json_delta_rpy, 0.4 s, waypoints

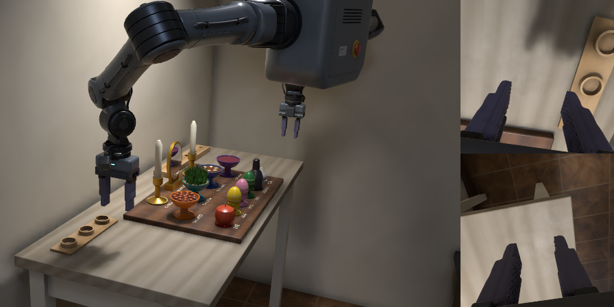R 279 -480 114, 0 0 -100, -97 -26 0, 38. L 279 468 118, 0 0 -100, 97 26 0, 57. Base. Camera -578 1336 634, 50 -81 -30, -84 -54 7

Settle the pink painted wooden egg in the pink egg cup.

{"right": {"position": {"x": 0.3, "y": -0.5, "z": 0.3}}, "left": {"position": {"x": -1.1, "y": 10.9, "z": -2.2}, "rotation": {"roll": 0.2, "pitch": -0.2, "yaw": 0.0}}, "base": {"forward": -0.2, "left": 0.1, "turn_left": 0.0}}
